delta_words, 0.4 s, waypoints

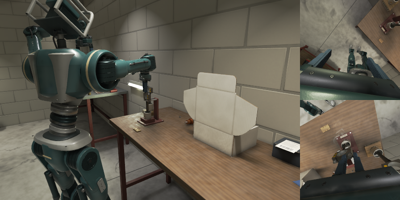R -42 274 1350, 0 100 -1, -37 1 93, 21. L -448 28 1321, 0 100 0, 88 0 -47, 110. Base. Camera 516, 0 25 97, 100 2 0

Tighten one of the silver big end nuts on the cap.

R near 1 ccw 32 close 13 L right 0 B500500500
